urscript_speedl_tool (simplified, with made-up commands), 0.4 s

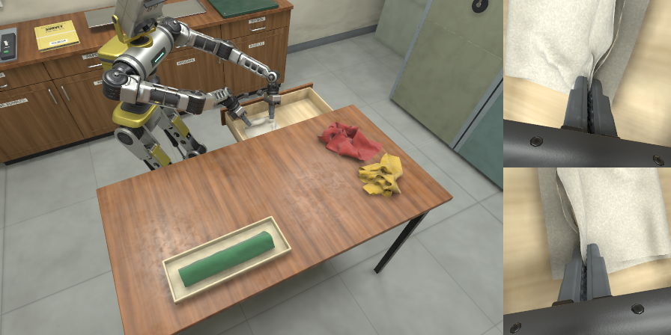R -11 1119 1256, 58 81 -11, 40 -40 -83, 3. L 111 1118 1315, -2 90 -44, -39 40 83, 3. Base. Camera 1845, 0 76 65, 100 -1 0

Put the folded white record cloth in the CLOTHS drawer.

right: speedl(in_tool([-0.003, -0.004, 0.004, 0.00, 0.00, 0.00]), a=5)
right: rq_move(255)
left: speedl(in_tool([-0.001, 0.004, 0.002, -0.02, -0.01, 0.00]), a=5)
left: rq_move(255)
set_base([0.000, 0.000, 0.000])
